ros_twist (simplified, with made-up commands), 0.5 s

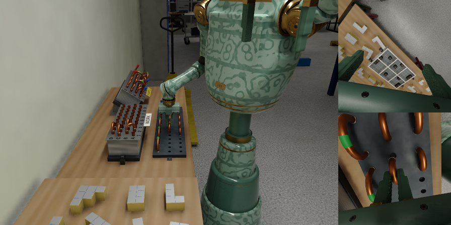R 195 -320 61, 0 0 -100, -84 55 0, 12. L 414 414 636, 0 0 -100, -1 100 0, 110. Base. Camera 848 739 727, -47 -77 -43, -85 53 -2

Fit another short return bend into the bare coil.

right_twist: {linear: {x: 0.105, y: -0.035, z: 0.169}, angular: {x: 0.00, y: -0.01, z: 0.00}}
right_gripper: {position: 0.000}
left_twist: {linear: {x: 0.000, y: 0.000, z: 0.000}, angular: {x: 0.00, y: 0.00, z: 0.00}}
left_gripper: {position: 0.110}
cmd_vel: {linear: {x: 0.000, y: 0.000}, angular: {z: 0.000}}
